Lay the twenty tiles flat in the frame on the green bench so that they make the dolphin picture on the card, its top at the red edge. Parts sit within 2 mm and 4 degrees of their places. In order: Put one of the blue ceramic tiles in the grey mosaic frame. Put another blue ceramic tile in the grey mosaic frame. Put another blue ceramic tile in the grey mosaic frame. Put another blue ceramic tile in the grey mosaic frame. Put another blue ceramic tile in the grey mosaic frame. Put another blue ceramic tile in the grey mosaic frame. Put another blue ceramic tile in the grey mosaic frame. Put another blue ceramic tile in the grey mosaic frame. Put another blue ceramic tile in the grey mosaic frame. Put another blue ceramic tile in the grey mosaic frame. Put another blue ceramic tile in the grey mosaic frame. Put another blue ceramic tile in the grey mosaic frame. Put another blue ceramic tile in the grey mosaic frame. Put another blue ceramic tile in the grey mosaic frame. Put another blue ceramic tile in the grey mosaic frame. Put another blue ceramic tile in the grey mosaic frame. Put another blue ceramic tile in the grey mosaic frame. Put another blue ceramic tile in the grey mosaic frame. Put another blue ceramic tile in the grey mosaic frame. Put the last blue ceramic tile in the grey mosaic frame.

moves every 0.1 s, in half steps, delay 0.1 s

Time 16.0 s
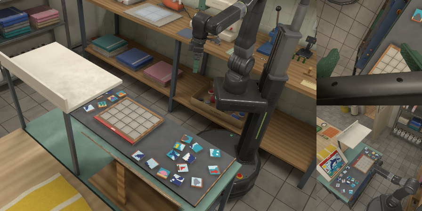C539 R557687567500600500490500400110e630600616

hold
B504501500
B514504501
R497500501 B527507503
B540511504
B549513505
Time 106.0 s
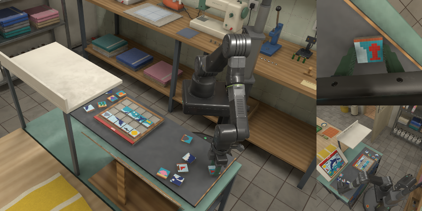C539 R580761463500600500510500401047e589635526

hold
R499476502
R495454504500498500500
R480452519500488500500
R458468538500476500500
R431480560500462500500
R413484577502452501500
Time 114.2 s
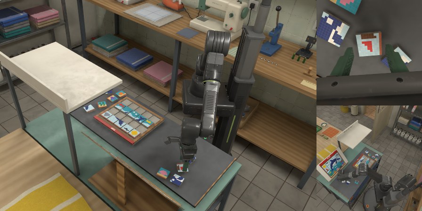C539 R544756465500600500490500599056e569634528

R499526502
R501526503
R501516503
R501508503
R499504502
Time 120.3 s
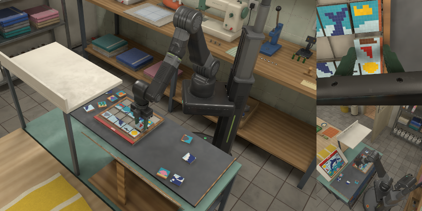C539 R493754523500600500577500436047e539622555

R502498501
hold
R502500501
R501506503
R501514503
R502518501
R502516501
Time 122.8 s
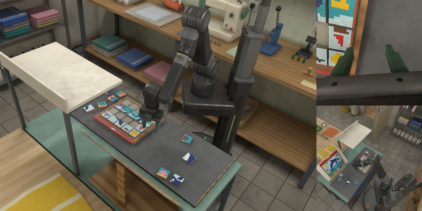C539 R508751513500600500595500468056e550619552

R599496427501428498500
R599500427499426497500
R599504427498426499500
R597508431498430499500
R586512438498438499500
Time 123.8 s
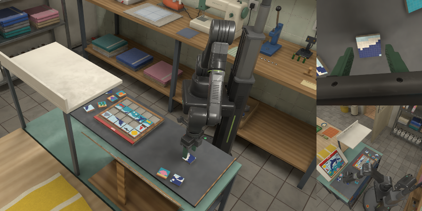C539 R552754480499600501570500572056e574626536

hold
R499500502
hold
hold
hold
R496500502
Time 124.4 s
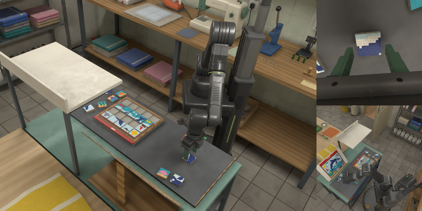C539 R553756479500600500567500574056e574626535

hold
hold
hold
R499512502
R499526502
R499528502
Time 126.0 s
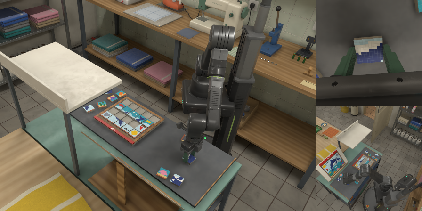C539 R552762479500600500567500574047e574629532

R501500503500500500490
R499498502500500500490
R499498502500500500490
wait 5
R501476503
R497452505498502499500
R480452519498510499500
R457464535500522500500
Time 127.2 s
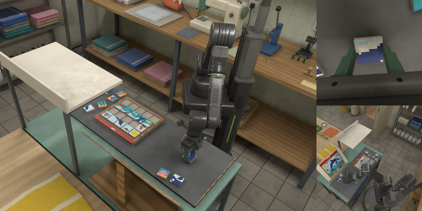C539 R552757480500600500568500573047e574626535

R430476554502538501500
R413482568500548500500
R405486575500552500500
R404488576500554500500
R404492576502554501500
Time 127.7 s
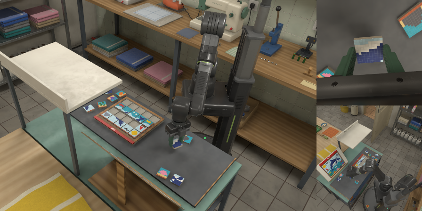C539 R533750494500600500589500545047e564620545

R404494576502554501500
R404496576502554501500
R404498576500554500500
R404502576499552502500
R404504576501552503500
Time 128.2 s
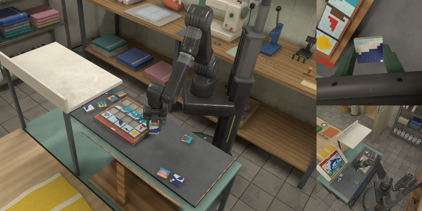C539 R507749514501600500600499495047e549618554

R405506577502554501500
R407508574502552501500
R417510565502546501500
R432512555502540501500
R449516540499528502500
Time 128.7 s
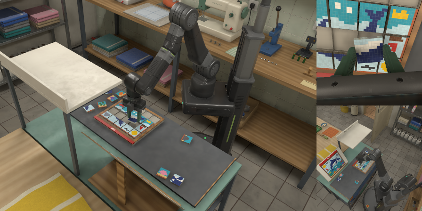C539 R481751534501600500586500449047e534621561

R466516527499518502500
R485510514
hold
R503498502500500500500
hold
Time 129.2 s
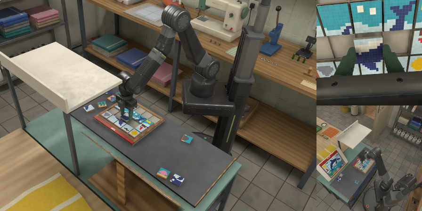C539 R473755540500600500577500436047e527624563

R501500503
R501506503
R503514502
R503516502
R502514501
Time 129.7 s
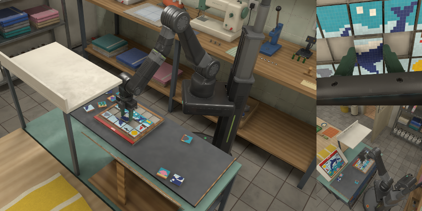C539 R473757540500600500577500436047e526625562

R502508501
R502504501500500500510
R502500501500500500509
hold
hold
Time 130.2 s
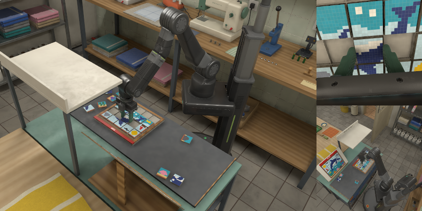C539 R473759540500600500577500436047e525626561

hold
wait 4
R502498504
hold
R503496502
hold
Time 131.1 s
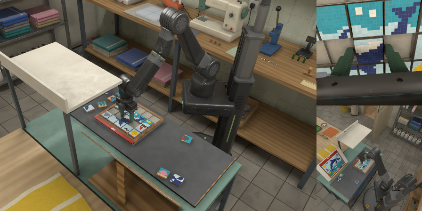C539 R473759540500600500577500436056e525626561

R503498502
hold
R501496503
R501482503
R498468503
R480464511499504502500
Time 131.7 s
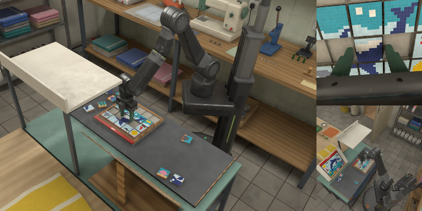C539 R474756540500600500577500436056e526625562

R454470520500506500500
R424478533500508500500
R400484542500510500500
R391490546500510500500
R391494546500510500500
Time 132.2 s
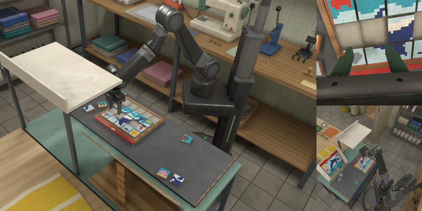C539 R455750548500600500572500431056e520627567

R391500546502512501500
R394504545501512503500
R407510542499510502500
R423514534499508502500
R442522525
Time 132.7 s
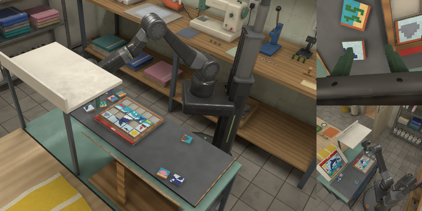C539 R426752559501600500565499424056e503640573

R463524516502504501500
R483516509
R495504504
R502498501499500502500
hold
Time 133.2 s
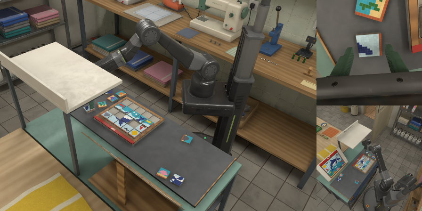C539 R419756562500600501563500422056e497648574

R502500501
R502514501
R502526501
R502524501
R502516501
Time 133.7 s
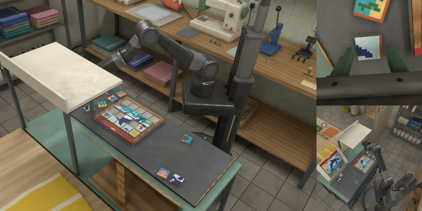C539 R419760562500600500563500422056e496649573

R503508502
R503504502
hold
hold
R501498503500500500460
R501498503500500500460
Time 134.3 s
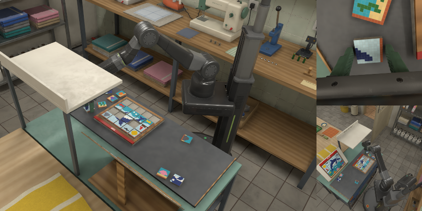C539 R419762562500600500563500422056e495650573

R502498501500500500460
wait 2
R502498501500500500490
R502498501500500500490
R502498501500500500490
hold
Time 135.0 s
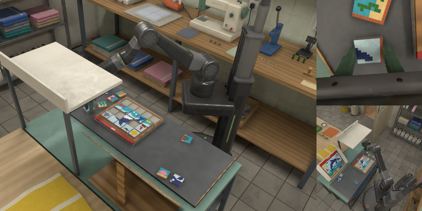C539 R419762562500600501563500422047e495650573

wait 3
R501474503
R503452502499502502500
R509452500499516502500
R514470499500532500500
R522482498501552498500
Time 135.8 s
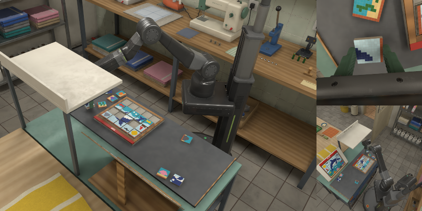C539 R420754562499600500559500419047e498646574

R529486498500566500500
R532490497500572500500
R532490497498574499500
R530492496498574499500
R532492495500574500500
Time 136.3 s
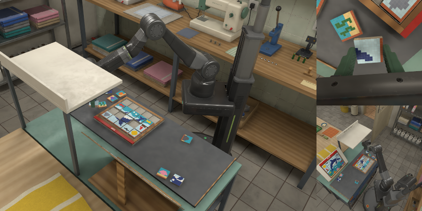C539 R427751561500600500503500400047e502640574

R532494495500574500500
R532494497500574500500
R532496497500574500500
R532498497500572500500
R532498497500572500500
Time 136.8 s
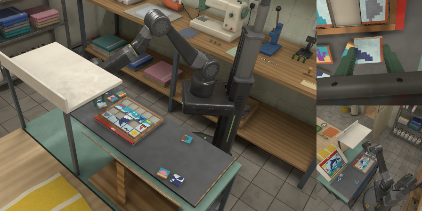C539 R436750559500600500433500426047e507635573

R532498497500574500500
R532500497500574500500
R532500497500574500500
R532500497500574500500
R532502497500574500500
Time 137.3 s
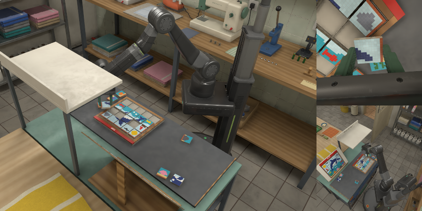C539 R443751558500600500402500480047e512631573

R532504497500574500500
R530504496500572500500
R527506497500564500500
R524508498500554500500
R519508499500540500500
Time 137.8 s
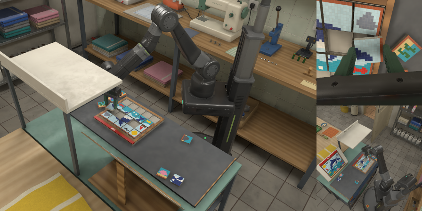C539 R451753557501600500413501550047e515629572

R512508500500526500500
R506506501500514500500
hold
R502498501
hold
R502500501
R502506501
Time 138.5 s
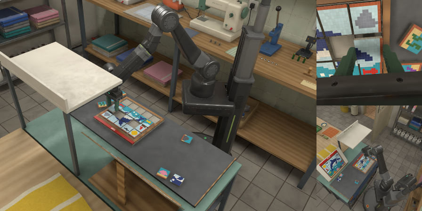C539 R453754557501600500423500564047e516629571

R502514501
R502518501
R502516501
R502508501499500502500
R502502501499500502510
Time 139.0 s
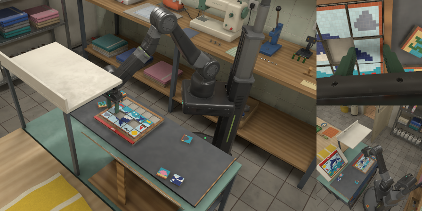C539 R453758557501600500423500564047e514631570

R501500503500500500509
hold
hold
hold
hold
R502480501
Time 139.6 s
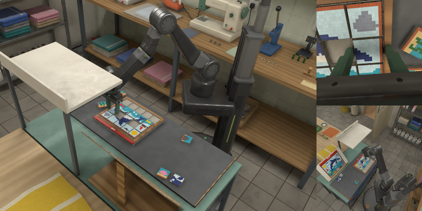C539 R453759557500600500423500564056e513631570

R501466503500498500500
R492466509499484502500
R482476520500466500500
R468486528500446500500
R459492536500432500500
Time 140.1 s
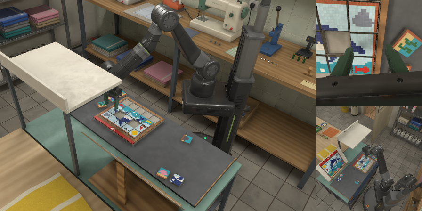C539 R450752559500600500413500549056e515628573

R457496540500424500500
R458498541500424500500
R461504536500434500500
R469510531500444500500
R478514522499458502500
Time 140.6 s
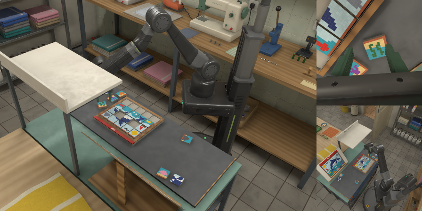C539 R439752568501600500400501490056e508632578

R485516514499472502500
R493512508500486500500
hold
hold
hold
R502512501
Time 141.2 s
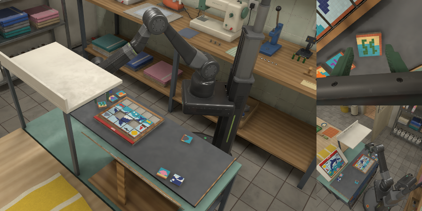C539 R436756571500600500405500468056e505636579

R502526501
R502528501
R502518501
R502508501
hold
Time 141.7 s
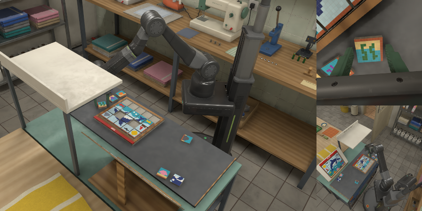C539 R436761571500600500405500468056e502638578

hold
R502500501500500500460
R502500501500500500460
R502498501500500500460
hold
hold
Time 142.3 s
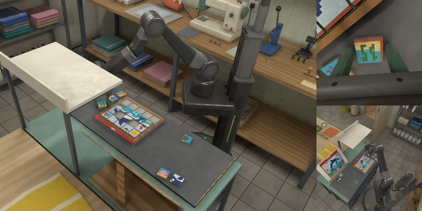C539 R436762571501600500405500468056e502639578

R501498503500500500490
R501498503500500500490
R502498501499500502490
hold
hold
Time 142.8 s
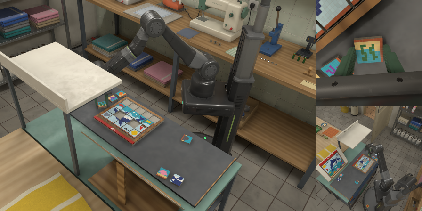C539 R435762572500600500405500468047e502639578

hold
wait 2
R502474501
R504452500500498500500
R522450494500484500500
R542464487500468500500
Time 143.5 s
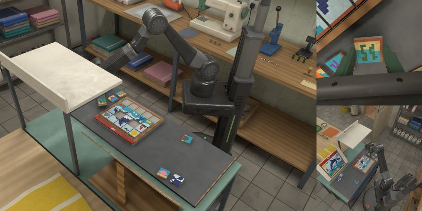C539 R436755571500600500406500466047e505636579

R566474478500448500500
R584480470500434500500
R593484466500428500500
R593488466501426498500
R592492467501426498500
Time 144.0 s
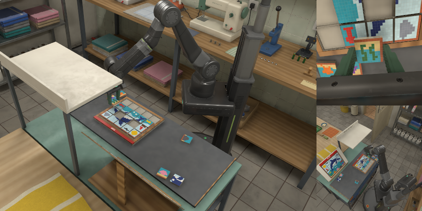C539 R454750565500600500433500426047e518625576

R592494467500426500500
R592496467500426500500
R592498467500426500500
R590500466498426499500
R590502466499426497500
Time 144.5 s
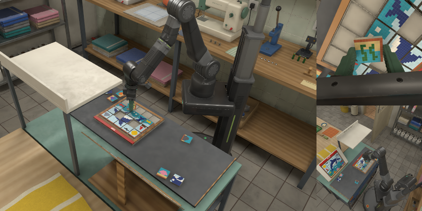C539 R481749554499600500505500400047e533617572

R592504467501426498500
R591506469500428500500
R580510472498436499500
R567512476498446499500
R548516484500460500500
